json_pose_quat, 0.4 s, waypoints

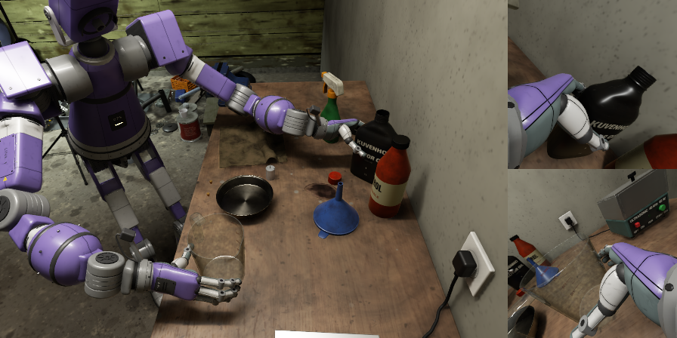R 640 -47 65, -14 88 -45, 99 16 0, 96, tips 16 -27 114, 21 122 114, 4 122 115, -12 121 113. L 643 496 108, 93 10 -34, 10 -99 0, 80, tips 15 0 125, 21 -95 126, 4 -95 125, -12 -94 121. Camera 1058 -225 706, -61 45 -65, 63 77 -6
{"right": {"position": [0.640, -0.047, 0.065], "rotation": [0.398, -0.553, -0.649, -0.338], "gripper": 0.096, "thumb": [0.016, -0.027, 0.114], "index": [0.021, 0.122, 0.114], "middle": [0.004, 0.122, 0.115], "ring": [-0.012, 0.121, 0.113]}, "left": {"position": [0.643, 0.496, 0.108], "rotation": [0.030, -0.819, -0.042, -0.572], "gripper": 0.080, "thumb": [0.015, 0.000, 0.125], "index": [0.021, -0.095, 0.126], "middle": [0.004, -0.095, 0.125], "ring": [-0.012, -0.094, 0.121]}}

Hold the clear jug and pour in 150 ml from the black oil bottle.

{"right": {"position": [0.639, -0.039, 0.060], "thumb": [0.016, -0.021, 0.118], "index": [0.021, 0.113, 0.120], "middle": [0.004, 0.113, 0.121], "ring": [-0.013, 0.111, 0.119]}, "left": {"position": [0.650, 0.496, 0.106], "gripper": 0.071, "thumb": [0.015, -0.005, 0.124], "index": [0.021, -0.091, 0.126], "middle": [0.004, -0.089, 0.125], "ring": [-0.012, -0.088, 0.121]}}
